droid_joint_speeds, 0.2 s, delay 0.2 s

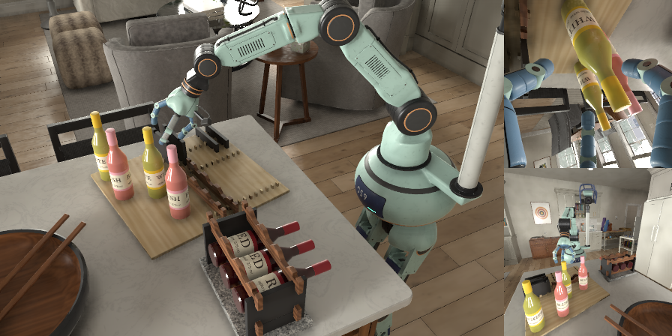R joints 21 32 76 0 36 -20, 667 -255 227, 49 -20 -85, 87 5 49, 82, tips 0 -49 147, 42 24 146, -42 25 147. Torso joints 320. Base. Camera 932 889 954, -34 -72 -60, -90 44 -2

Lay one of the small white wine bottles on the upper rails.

[-0.01, 0.36, -0.27, -0.01, -0.09, 0.01, 0.42, 0.000, 0.000, 0.000, 0.000, 0.000, 0.000, 0.000, 0.000, 0.000, 0.000, 0.000, 0.000, 0.00]
